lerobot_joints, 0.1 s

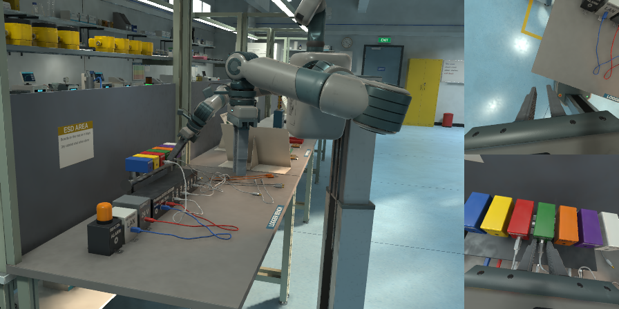R joints 72 52 -95 126 35 -85 98, 596 -283 1001, 54 -17 -82, -29 -96 0, 27. L joints 128 99 -116 134 -86 102 -132, 336 496 1148, 0 0 -100, 20 -98 0, 27. Torso joints 853. Base. Camera 392 1532 1405, -3 -98 -21, -100 3 4
{"right_j1.pos": 72.0, "right_j2.pos": 51.8, "right_j3.pos": -94.8, "right_j4.pos": 126.5, "right_j5.pos": 34.9, "right_j6.pos": -85.3, "right_j7.pos": 97.9, "right_grip.pos": 21, "left_j1.pos": 128.1, "left_j2.pos": 98.8, "left_j3.pos": -115.9, "left_j4.pos": 134.1, "left_j5.pos": -85.7, "left_j6.pos": 102.3, "left_j7.pos": -131.6, "left_grip.pos": 21, "t1.pos": 852.9, "forward.pos": 0.0, "left.pos": 0.0, "turn_left.pos": 0.0}

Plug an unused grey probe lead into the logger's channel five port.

{"right_j1.pos": 72.0, "right_j2.pos": 51.8, "right_j3.pos": -94.8, "right_j4.pos": 127.2, "right_j5.pos": 34.3, "right_j6.pos": -85.9, "right_j7.pos": 98.3, "right_grip.pos": 21, "left_j1.pos": 128.2, "left_j2.pos": 99.2, "left_j3.pos": -115.7, "left_j4.pos": 134.4, "left_j5.pos": -85.7, "left_j6.pos": 102.6, "left_j7.pos": -131.7, "left_grip.pos": 21, "t1.pos": 852.9, "forward.pos": 0.0, "left.pos": 0.0, "turn_left.pos": 0.0}
